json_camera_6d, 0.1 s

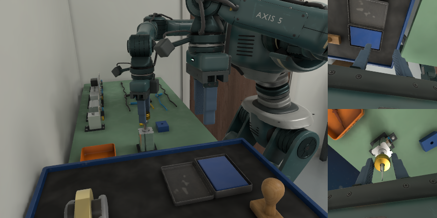R -58 21 781, 2 93 37, 18 -37 91, 40. L 80 8 512, 3 95 32, -17 -31 94, 48. Base. Camera 424, -3 -93 -37
{"right": {"position": [-0.058, 0.021, 0.781], "rotation": [-0.984, -0.044, 0.175, 0.178, -0.368, 0.913], "gripper": 0.040}, "left": {"position": [0.080, 0.008, 0.512], "rotation": [-0.985, 0.079, -0.151, -0.168, -0.307, 0.937], "gripper": 0.048}, "base": [0.000, 0.000, 0.000]}

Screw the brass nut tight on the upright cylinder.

{"right": {"position": [-0.058, 0.021, 0.781], "rotation": [-0.947, 0.143, -0.289, -0.321, -0.347, 0.881], "gripper": 0.040}, "left": {"position": [0.080, 0.008, 0.512], "rotation": [-0.985, 0.080, -0.151, -0.168, -0.307, 0.937], "gripper": 0.048}, "base": [0.000, 0.000, 0.000]}
